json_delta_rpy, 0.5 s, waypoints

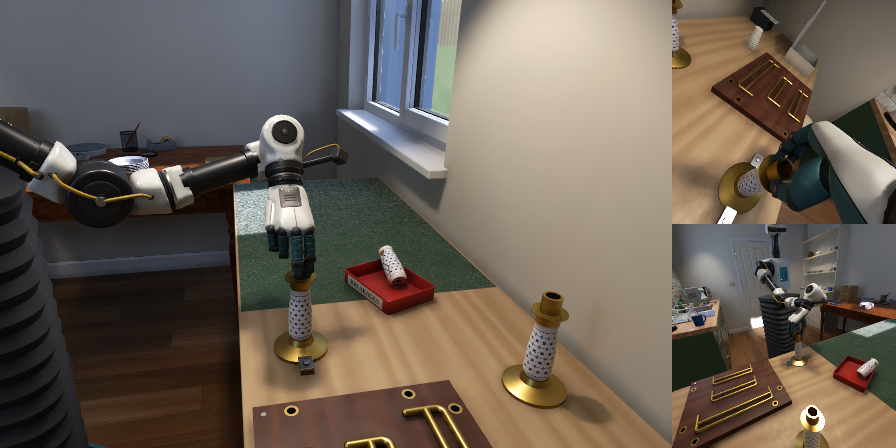R 544 -364 165, 0 0 -100, -29 -96 0, 22, tips 15 29 124, 24 65 125, 5 65 125, -10 43 56, -22 42 51. Base. Camera 240 -1007 526, 47 80 -37, 87 -49 2

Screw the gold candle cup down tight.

{"arm": {"position": {"x": -0.1, "y": -0.1, "z": 0.0}, "rotation": {"roll": 0.3, "pitch": 0.1, "yaw": 20.9}, "grip": 0.29, "thumb": {"thumb_x": -0.4, "thumb_y": -4.3, "thumb_z": 0.1}, "index": {"index_x": 0.2, "index_y": 3.9, "index_z": -0.1}, "middle": {"middle_x": -0.1, "middle_y": 4.4, "middle_z": 0.1}, "ring": {"ring_x": -0.2, "ring_y": 0.3, "ring_z": -0.2}, "little": {"little_x": 0.5, "little_y": -0.5, "little_z": 0.5}}, "base": {"forward": 0.1, "left": 0.0, "turn_left": 0.0}}
